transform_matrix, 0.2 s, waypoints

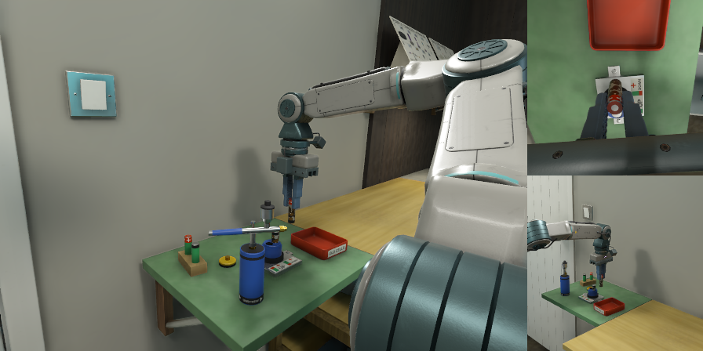R 530 -221 956, -1 1 -100, -98 -21 1, 16. Base. Camera -28 217 1174, 83 -52 -21, -53 -85 3
matrix: 0.212 -0.977 -0.007 0.530 -0.977 -0.212 0.009 -0.221 -0.010 0.005 -1.000 0.956; gripper: 0.016
base: 0.000 0.000 0.000

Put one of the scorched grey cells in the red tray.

matrix: 0.212 -0.977 -0.005 0.540 -0.977 -0.212 0.004 -0.278 -0.005 0.004 -1.000 0.953; gripper: 0.012
